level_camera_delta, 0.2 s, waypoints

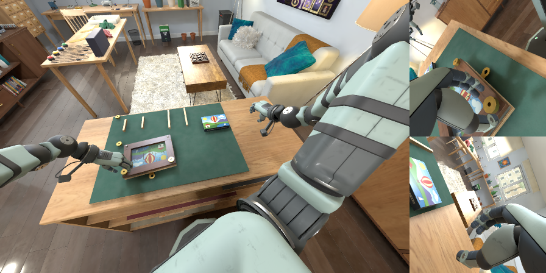R 236 439 461, 7 91 40, -46 -33 82, 39, tips 13 13 105, 20 65 105, 5 65 106, -8 34 55. L -337 524 232, 0 100 -1, -99 0 -15, 39, tips 13 -13 104, 20 -66 105, 5 -65 106, -8 -34 56. Base. Head -34 52. Camera 600, 0 79 61, 100 0 0

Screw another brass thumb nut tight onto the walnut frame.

R500500500500500500499t500499500i500500500m500500500r500500500 L500500501501448500500t500500500i500499500m500500500r500500500 B500500500
